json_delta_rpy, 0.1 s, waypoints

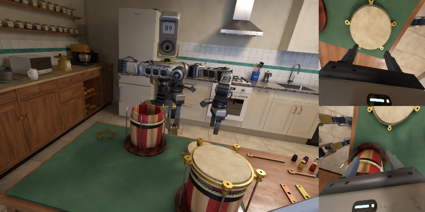R 479 -75 231, -10 3 -99, 99 10 -10, 76. L 572 122 175, 0 0 -100, -94 34 0, 75. Base. Camera 1242 -377 572, -90 26 -36, 25 97 8

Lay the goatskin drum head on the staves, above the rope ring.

{"right": {"position": {"x": 50.0, "y": 53.4, "z": -80.9}, "rotation": {"roll": -1.6, "pitch": -4.0, "yaw": -13.8}}, "left": {"position": {"x": 22.1, "y": 58.1, "z": -51.5}, "rotation": {"roll": 0.0, "pitch": -0.2, "yaw": 4.5}}}
